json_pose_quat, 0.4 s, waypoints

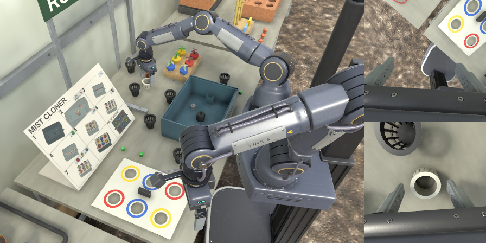R 623 -418 40, 0 0 -100, 70 -71 0, 76. L 320 400 325, 0 0 -100, 35 -94 0, 110. Base. Camera 312 792 1025, 7 -69 -72, -99 -13 3
{"right": {"position": [0.623, -0.418, 0.040], "rotation": [0.002, 0.925, 0.380, 0.001], "gripper": 0.076}, "left": {"position": [0.320, 0.400, 0.325], "rotation": [0.000, 0.984, 0.176, 0.001], "gripper": 0.110}, "base": [0.000, 0.000, 0.000]}

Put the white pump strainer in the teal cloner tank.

{"right": {"position": [0.623, -0.419, 0.022], "gripper": 0.052}}
